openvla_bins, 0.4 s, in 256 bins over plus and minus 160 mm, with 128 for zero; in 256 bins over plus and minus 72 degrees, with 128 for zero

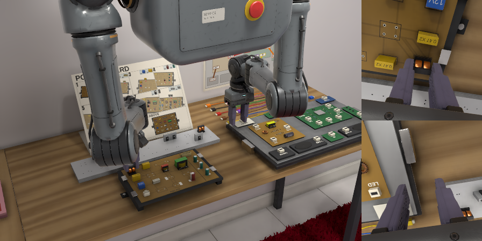R 208 -3 1535, 2 87 49, -90 23 -38, 39. L -163 146 1379, 2 87 49, -89 24 -38, 25. Base. Camera 840, -2 -87 -49

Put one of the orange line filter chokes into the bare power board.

128 128 128 128 128 128 105 128 128 128 128 128 128 113 128 128 128
